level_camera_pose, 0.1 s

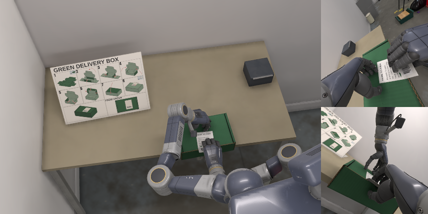R 122 1666 835, -10 73 68, -10 -68 72, 30, tips 15 23 124, 21 69 125, 5 68 127, -12 70 121, -28 72 109. L 96 1647 920, -8 100 1, -92 -7 -40, 43, tips 15 -16 124, 26 -73 125, 4 -75 125, -12 -77 122, -28 -79 109. Base. Camera 2539, -4 84 54, 100 5 0
R531917459490573568490432572030t500500500i500500500m500500500r500500500l500500500 L524912480492600501408493460043t500500500i500500500m500500500r500500500l500500500 B500500500

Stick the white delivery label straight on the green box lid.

R531916459489568572491427568030m501499501 L523913480491600499408491462041i502509499m500495501
